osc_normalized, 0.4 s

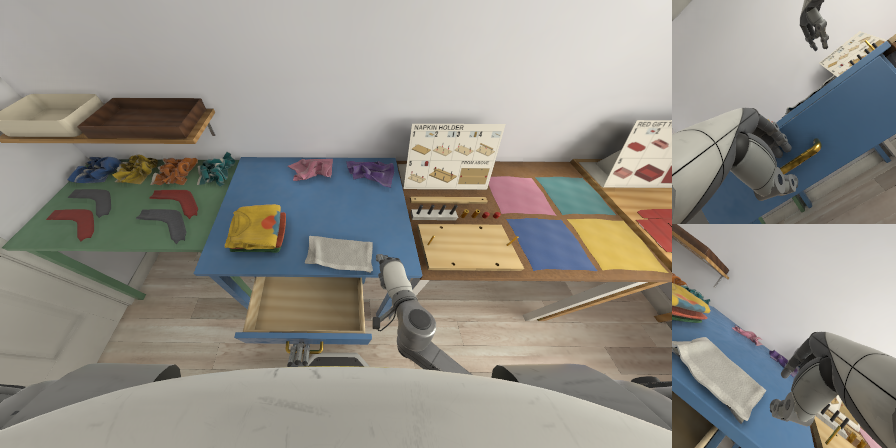R 438 -143 901, 57 9 -82, 81 13 58, 22, tips 14 24 134, 16 77 135, 7 47 80, -11 43 71. L 210 105 705, 68 1 -73, -73 0 -68, 35, tips 14 -25 134, 25 -76 135, 6 -76 135, -12 -76 132. Base. Head 0 54. Camera 123 -1 1578, 59 0 -81, 0 -100 0

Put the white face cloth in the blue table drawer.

[0.129, 0.123, -0.007, -0.104, 0.136, 0.350, 0.58, 0.000, 0.000, 0.000, 0.000, 0.000, 0.000, 0.000, 0.000, 0.000, 0.000, 0.000, 0.000, 0.000, 0.063, 0.151, 0.004, 0.059, -0.094, 0.28, -0.001, 0.009, 0.000, 0.000, -0.008, 0.000, 0.000, -0.008, 0.000, 0.000, -0.013, 0.000, 0.000, 0.000, 0.000, 0.000, 0.000]
